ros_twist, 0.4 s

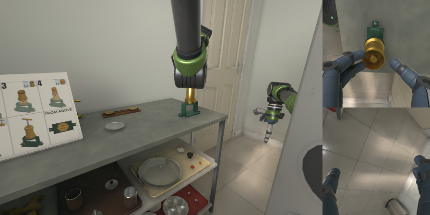R 444 -428 723, 39 -22 -89, 74 -51 45, 126, tips 0 -75 146, 12 74 147, -12 74 147. L 622 -34 989, 0 0 -100, 93 36 0, 43, tips 0 33 146, 12 -28 148, -12 -26 147. Base. Camera -187 296 1093, 93 -19 -30, -20 -98 0

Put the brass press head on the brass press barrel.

right_twist: {linear: {x: 0.000, y: 0.000, z: 0.000}, angular: {x: 0.00, y: 0.00, z: 0.00}}
right_gripper: {position: 0.126}
right_thumb: {thumb_x: 0.000, thumb_y: 0.000, thumb_z: 0.000}
right_index: {index_x: 0.000, index_y: 0.000, index_z: 0.000}
right_middle: {middle_x: 0.000, middle_y: 0.000, middle_z: 0.000}
left_twist: {linear: {x: 0.028, y: 0.262, z: -0.021}, angular: {x: 0.02, y: -0.05, z: 0.25}}
left_gripper: {position: 0.043}
left_thumb: {thumb_x: 0.000, thumb_y: -0.019, thumb_z: -0.002}
left_index: {index_x: 0.000, index_y: 0.013, index_z: -0.001}
left_middle: {middle_x: 0.000, middle_y: 0.011, middle_z: -0.001}
cmd_vel: {linear: {x: 0.000, y: 0.000}, angular: {z: 0.000}}
